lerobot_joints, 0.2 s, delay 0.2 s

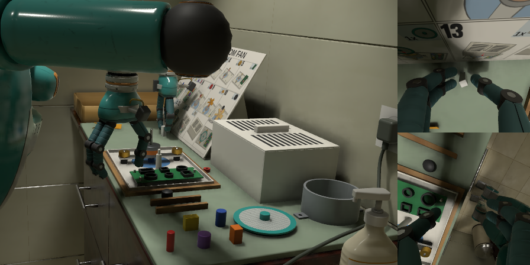R joints 95 62 -74 142 87 -85 -103, 299 -125 71, -1 1 -100, -91 -41 0, 74, tips 0 -46 145, 12 45 147, -12 45 147. L joints 87 70 -71 98 -91 82 -48, 514 272 43, 0 0 -100, -8 -100 0, 22, tips 0 20 145, 12 -19 146, -12 -19 147. Torso joints 437. Base. Camera 128 -963 362, 36 90 -25, 93 -35 6
{"right_j1.pos": 95.5, "right_j2.pos": 61.8, "right_j3.pos": -74.0, "right_j4.pos": 141.6, "right_j5.pos": 87.3, "right_j6.pos": -84.7, "right_j7.pos": -103.4, "right_grip.pos": 59, "right_thumb_x.pos": 0.0, "right_thumb_y.pos": -46.4, "right_thumb_z.pos": 145.2, "right_index_x.pos": 11.5, "right_index_y.pos": 45.1, "right_index_z.pos": 146.5, "right_middle_x.pos": -11.5, "right_middle_y.pos": 45.1, "right_middle_z.pos": 146.8, "left_j1.pos": 87.4, "left_j2.pos": 70.4, "left_j3.pos": -70.7, "left_j4.pos": 97.6, "left_j5.pos": -90.6, "left_j6.pos": 81.9, "left_j7.pos": -47.8, "left_grip.pos": 17, "left_thumb_x.pos": 0.0, "left_thumb_y.pos": 20.0, "left_thumb_z.pos": 145.5, "left_index_x.pos": 11.5, "left_index_y.pos": -18.6, "left_index_z.pos": 146.2, "left_middle_x.pos": -11.5, "left_middle_y.pos": -19.2, "left_middle_z.pos": 147.0, "t1.pos": 437.3, "forward.pos": 0.0, "left.pos": 0.0, "turn_left.pos": 0.0}

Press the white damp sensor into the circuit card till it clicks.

{"right_j1.pos": 95.2, "right_j2.pos": 61.8, "right_j3.pos": -76.1, "right_j4.pos": 143.1, "right_j5.pos": 85.1, "right_j6.pos": -84.0, "right_j7.pos": -112.9, "right_grip.pos": 59, "right_thumb_x.pos": 0.0, "right_thumb_y.pos": -47.0, "right_thumb_z.pos": 145.2, "right_index_x.pos": 11.5, "right_index_y.pos": 44.9, "right_index_z.pos": 146.6, "right_middle_x.pos": -11.5, "right_middle_y.pos": 44.8, "right_middle_z.pos": 146.8, "left_j1.pos": 87.4, "left_j2.pos": 70.4, "left_j3.pos": -70.7, "left_j4.pos": 97.6, "left_j5.pos": -90.6, "left_j6.pos": 82.0, "left_j7.pos": -47.7, "left_grip.pos": 18, "left_thumb_x.pos": 0.0, "left_thumb_y.pos": 20.5, "left_thumb_z.pos": 145.5, "left_index_x.pos": 11.5, "left_index_y.pos": -19.0, "left_index_z.pos": 146.3, "left_middle_x.pos": -11.5, "left_middle_y.pos": -19.2, "left_middle_z.pos": 147.1, "t1.pos": 437.1, "forward.pos": 0.0, "left.pos": 0.0, "turn_left.pos": 0.0}
